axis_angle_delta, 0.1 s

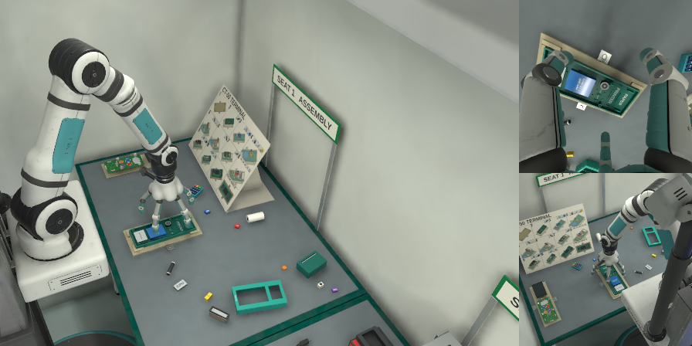R 406 153 80, 2 3 -100, 88 -47 0, 153, tips 0 -82 147, 82 -27 147, 51 69 147, -51 69 147, -80 -26 147. Base. Camera 85 -924 1182, 40 66 -64, 88 -47 7

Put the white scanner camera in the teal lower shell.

position: 0.4 -0.6 0.0; rotation: -0.04 0.04 1.00 1.5; gripper: 13.7; thumb: 0.0 0.8 0.0; index: -1.0 0.3 0.0; middle: -0.6 -0.8 0.0; ring: 0.6 -0.8 0.0; little: 0.9 0.3 0.0
base: 0.0 0.0 0.0
